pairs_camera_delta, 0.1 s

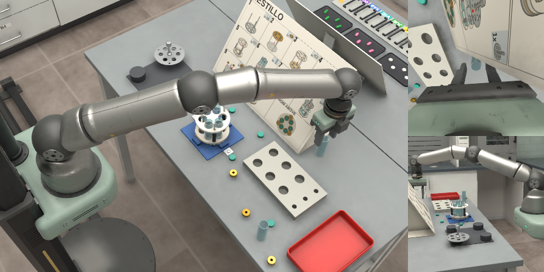R 340 4 1318, 0 58 81, 85 -42 31, 44. Base. Camera 2004, 0 -59 -81

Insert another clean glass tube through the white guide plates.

position x=+0 y=+3 z=+4 rotation rx=+0.0 ry=+0.1 rz=+0.0 | base forward=+0 left=+0 turn_left=+0.0
